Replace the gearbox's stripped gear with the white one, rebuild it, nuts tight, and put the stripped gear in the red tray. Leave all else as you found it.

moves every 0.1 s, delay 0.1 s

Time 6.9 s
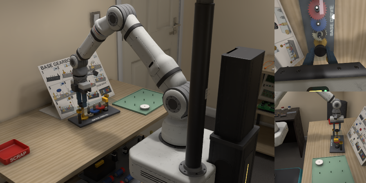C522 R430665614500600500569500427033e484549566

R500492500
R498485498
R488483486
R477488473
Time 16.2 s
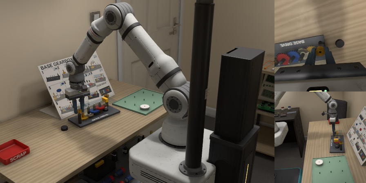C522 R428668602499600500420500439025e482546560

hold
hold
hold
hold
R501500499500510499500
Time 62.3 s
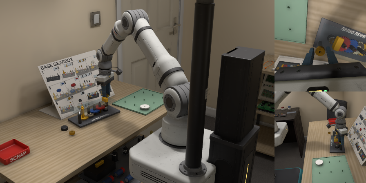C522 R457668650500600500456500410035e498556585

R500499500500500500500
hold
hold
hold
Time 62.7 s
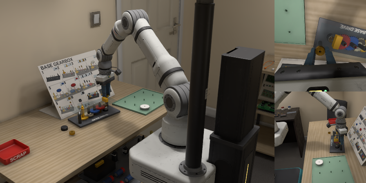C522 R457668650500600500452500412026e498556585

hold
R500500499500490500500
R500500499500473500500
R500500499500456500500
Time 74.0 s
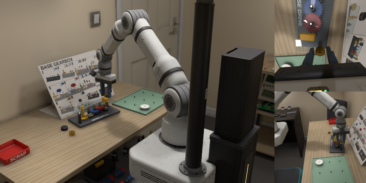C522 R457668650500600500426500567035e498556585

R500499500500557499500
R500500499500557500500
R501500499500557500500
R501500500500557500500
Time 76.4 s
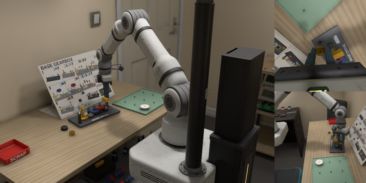C522 R457668650500600500529500404025e498556585

R500499500500459500500
R500499500500450500500
R500499500500445500500
R500499500499443500500
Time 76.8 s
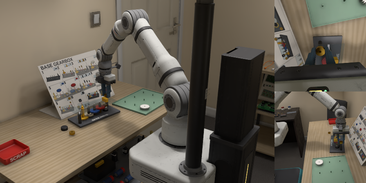C522 R457668650500600500578500438025e498556585

R500499500499443500500
R500499500499443500500
R500499500499443500500
R500499500499443500500
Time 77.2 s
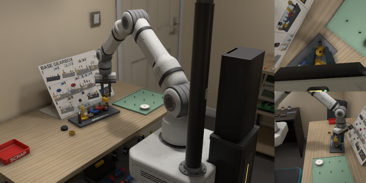C522 R457668650500600500599500515025e498556585

R500498500500443500500
R500498500500443500500
R500498500499443500500
R499498500499443500500
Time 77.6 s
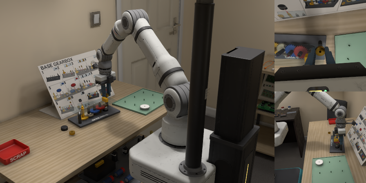C522 R457668650500600500556500583025e498556585

R499498500499443500500
R499498500499443501500
R499498500499443501500
R499497500499443500500
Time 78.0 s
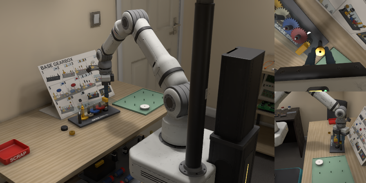C522 R457668650500600500478500598025e498556585

R499497500499443500500
R500499499500443501500
R500500500500444501500
R500500500500444500500
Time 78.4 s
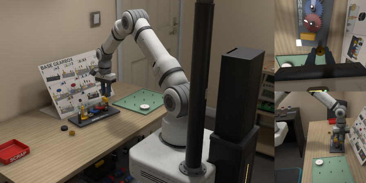C522 R457667650500600500414500550025e498556585

R500500500500446500500
R500499499500451500500
R500499500500465500500
R500499500500483500500
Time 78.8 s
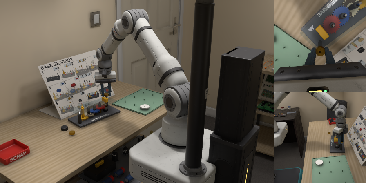C522 R457667650500600501402500480025e498556584

hold
hold
hold
hold
R500488500
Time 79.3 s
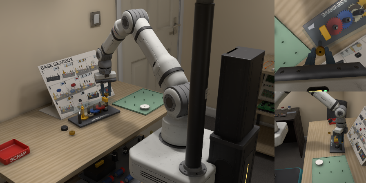C522 R457667650500600500404500472025e498556584

R503478498500503500500
R514479491500519500500
R527489482500537500500
R535501476500550500500
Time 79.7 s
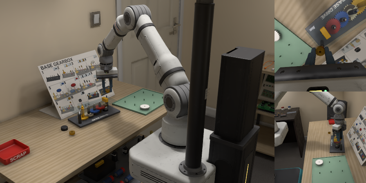C522 R461660647500600501401500490025e500551582

R539509473500556500500
R541514473499558500500
R540516473499558499500
R536523476500552499500
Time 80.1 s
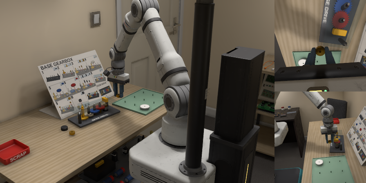C522 R477664637500600500423500564025e508543577

R530530480500543499500
R518534488500526500500
R507534495500510500500
R500530499
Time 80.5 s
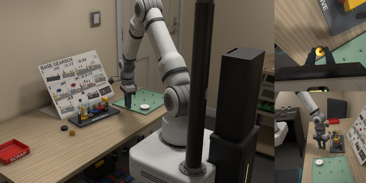C522 R487677630500600500465500594025e511543579

R499524500
R500516500
R500509500
R500504500
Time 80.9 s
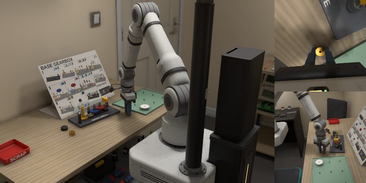C522 R487686630500600500465500594025e509549584

hold
hold
R500500500500500500510
hold
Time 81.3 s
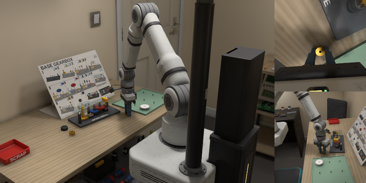C522 R487686630500600500465500594025e508549584

hold
hold
R501494500
R501482500
R494470501500506500493
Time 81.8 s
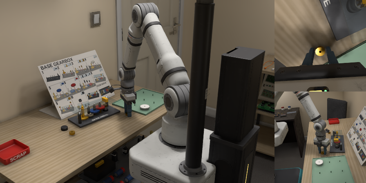C522 R487686630500600500465500594035e509549584

R483462504500518500500
R472460506500530500500
R464461508500539500500
R460462509500544500500
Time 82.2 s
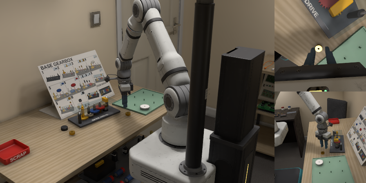C522 R481672631500600500488500599028e509542577

R458463510500546500500
R459469509500545500500
R461480509500543500500
R470499507500533500500
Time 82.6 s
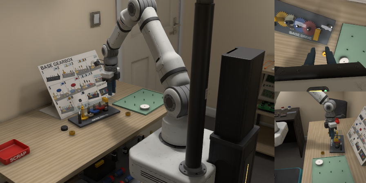C522 R464656635500600500549500587028e504541573

R485519504500517500500
R497524501
R501514500
R501503499500500501500
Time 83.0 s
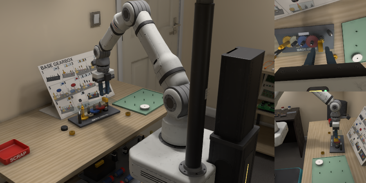C522 R456661637501600500573500568028e499546576

hold
hold
R500510500
R500519500
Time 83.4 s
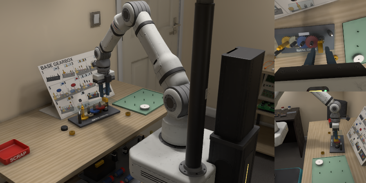C522 R456662637500600500573500568028e499547576

R500519500
R500510500
R500503500
R500501500
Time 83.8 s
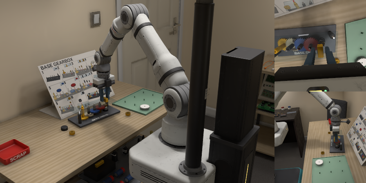C522 R456668637500600500573500568028e497550578

hold
R500500499500500500472
hold
R500500500
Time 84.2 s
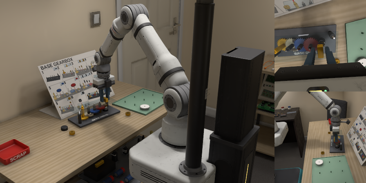C522 R456668637500600500573500568028e497550578

hold
hold
hold
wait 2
R500489500
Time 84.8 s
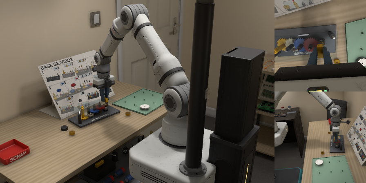C522 R456668637500600500573500568016e497550578

R500477500
R500466500
R501463497
R503474484
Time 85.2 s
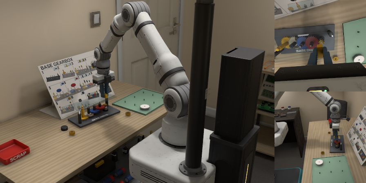C522 R456661637500600500573500568016e499546576

R507489468
R509505457
R510513453
R510518451
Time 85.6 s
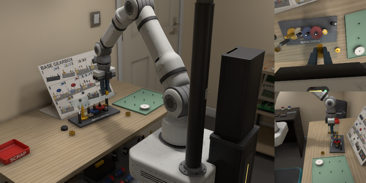C522 R459655626500600500573500568016e502538567

R510518450
R510518450
R510518451
R510518451
